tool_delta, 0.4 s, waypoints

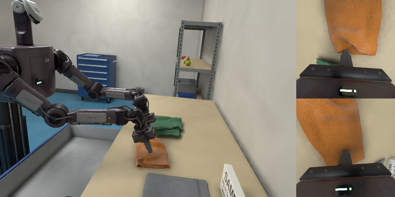R 45 571 936, 39 92 2, 91 -38 -14, 0. L 52 565 1109, 37 92 -13, -91 38 14, 0. Base. Camera 1417, 2 29 96, 100 -6 0

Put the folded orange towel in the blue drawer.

R501499512500500500500 L495508517499500500501 B499499500
